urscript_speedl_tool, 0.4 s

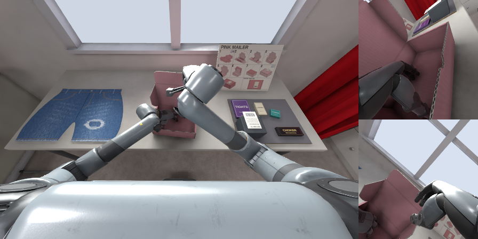R 35 353 382, -2 95 30, -8 -30 95, 31, tips 17 23 123, 26 71 124, 6 70 124, -15 71 121. L -64 651 376, 0 100 2, -79 1 -62, 87, tips 17 6 124, 28 -99 124, 6 -96 124, -17 -99 121. Base. Camera 669, 0 85 53, 100 0 0

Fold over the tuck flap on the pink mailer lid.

speedl(in_tool([0.036, 0.178, 0.016, -0.18, -0.04, 0.20]), a=5) # right
rq_move(172) # right
set_thumb([0.000, 0.000, 0.000]) # right
set_index([0.000, 0.000, 0.000]) # right
set_middle([0.000, 0.000, 0.000]) # right
set_ring([0.000, 0.000, 0.000]) # right
speedl(in_tool([0.000, 0.001, 0.001, 0.00, 0.00, 0.00]), a=5) # left
rq_move(10) # left
set_thumb([0.000, 0.000, 0.000]) # left
set_index([0.000, 0.000, 0.000]) # left
set_middle([0.000, -0.005, -0.002]) # left
set_ring([0.000, 0.000, 0.000]) # left
set_base([0.000, 0.000, 0.000])
